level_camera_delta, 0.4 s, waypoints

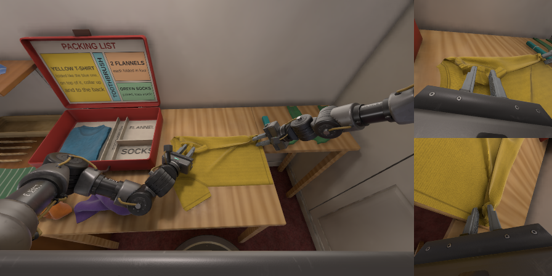R 229 596 447, -58 76 28, -56 -63 54, 20. L -79 582 397, 36 35 87, 93 0 -38, 28. Base. Head 0 52. Camera 626, 0 79 62, 100 0 0

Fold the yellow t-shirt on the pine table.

R512489492492508496504 L496491492496503502500 B500500500
